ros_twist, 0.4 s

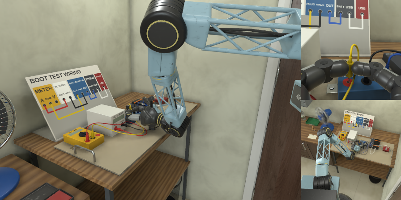R 790 -304 74, 92 -40 -1, -40 -92 2, 3, tips 0 -15 157, 30 109 169, 0 11 159, -30 109 168. Base. Camera 449 605 452, 24 -92 -32, -97 -26 0

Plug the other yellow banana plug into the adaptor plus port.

twist: {linear: {x: 0.000, y: 0.002, z: -0.007}, angular: {x: -0.02, y: -0.09, z: 0.03}}
gripper: {position: 0.000}
thumb: {thumb_x: 0.000, thumb_y: 0.000, thumb_z: 0.000}
index: {index_x: 0.000, index_y: 0.000, index_z: 0.000}
middle: {middle_x: 0.000, middle_y: 0.000, middle_z: 0.000}
ring: {ring_x: 0.000, ring_y: 0.000, ring_z: 0.000}
cmd_vel: {linear: {x: 0.000, y: 0.000}, angular: {z: 0.000}}
